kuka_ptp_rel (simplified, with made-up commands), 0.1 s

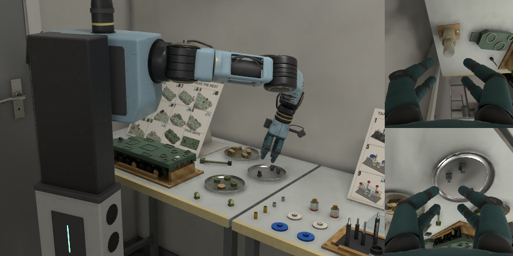R joints 79 59 -105 70 -67 67 -14, 487 -369 843, -9 30 -95, -96 -29 0, 31, tips 18 -23 131, 19 23 131, -19 24 131, -19 -24 131. L joints 79 44 -84 62 -98 99 -95, 531 365 938, -24 10 -97, -39 -92 0, 48, tips 19 32 131, 19 -32 131, -19 -32 131, -19 31 131. Torso joints 736. Base. Camera -1081 -774 1449, 87 39 -30, 41 -91 0

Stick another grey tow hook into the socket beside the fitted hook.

R: PTP_REL {A1 -0.69, A2 -0.47, A3 -0.03, A4 -0.71, A5 0.18, A6 -0.55, A7 -0.44}
R: GRIP(28.7)
R: SET_thumb({thumb_x 0.0, thumb_y 2.6, thumb_z -0.8})
R: SET_index({index_x 0.0, index_y -2.5, index_z 0.0})
R: SET_middle({middle_x 0.0, middle_y -3.0, middle_z 0.5})
R: SET_ring({ring_x 0.0, ring_y 3.1, ring_z 0.5})
L: GRIP(48.0)
